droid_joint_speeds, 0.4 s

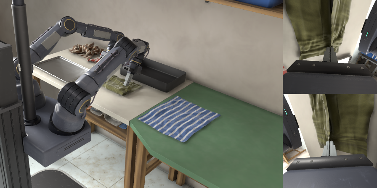R joints -8 67 11 48 -19 100 -67, 532 -85 41, -50 0 -87, 87 0 -50, 2. L joints -7 66 10 48 -20 101 -68, 534 97 42, -50 0 -87, -87 0 50, 2. Torso joints 417. Base. Camera -753 -1172 919, 70 53 -49, 63 -77 7

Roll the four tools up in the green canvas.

[-0.01, 0.14, -0.01, -0.23, 0.00, 0.14, -0.04, 1.00, -0.01, 0.15, -0.01, -0.25, 0.00, 0.16, -0.05, 1.00, 0.000, 0.000, 0.000, 0.000]
